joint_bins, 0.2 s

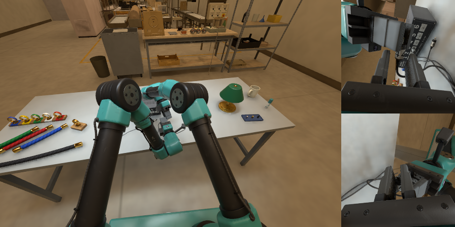R joints -23 64 67 -16 102 95, 628 -40 925, -61 -33 -72, -62 -37 69, 12. L joints -22 59 130 -143 102 76, 596 -7 921, 97 26 0, -1 1 -100, 30. Camera 52 -7 1506, 72 -6 -69, -9 -100 0

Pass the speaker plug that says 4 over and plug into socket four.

128 128 128 128 128 128 1 129 128 126 127 127 127 82
